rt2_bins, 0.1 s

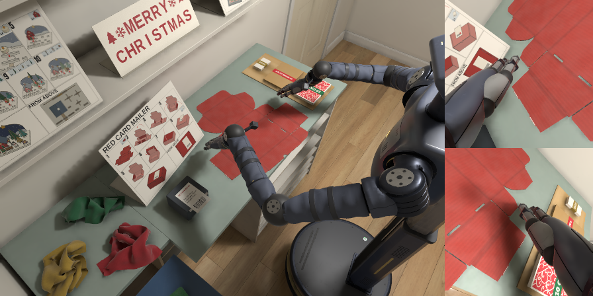R 492 -319 942, -20 3 -98, 96 -17 -21, 30, tips 55 104 74, 27 143 97, 4 154 102, -18 145 97, -40 124 85. L 632 113 941, -19 9 -98, -88 42 21, 30, tips 55 -104 74, 27 -144 96, 5 -154 102, -18 -145 97, -39 -121 88. Base. Camera 268 817 2033, 29 -53 -79, -88 -48 0

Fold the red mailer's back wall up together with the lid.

0 128 128 119 128 128 128 177 128 128 128 128 128 128 128 128 128 128 128 128 128 128 128 128 128 119 128 128 128 175 128 128 128 128 128 128 128 128 128 128 128 128 128 128 128 128 128 128
